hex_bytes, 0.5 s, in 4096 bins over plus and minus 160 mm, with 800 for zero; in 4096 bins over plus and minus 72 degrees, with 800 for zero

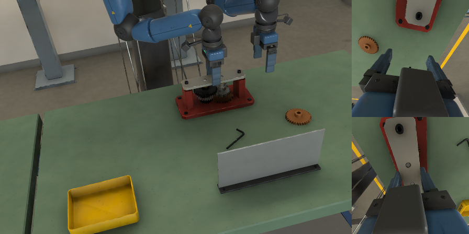R 64 698 1073, 0 100 0, 22 0 -98, 52. L 244 676 1114, 0 100 0, -22 0 97, 94. Base. Camera 807, -6 63 78, 100 10 0

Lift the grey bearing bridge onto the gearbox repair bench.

7F68007358008008008FE800800800800800800000800800800
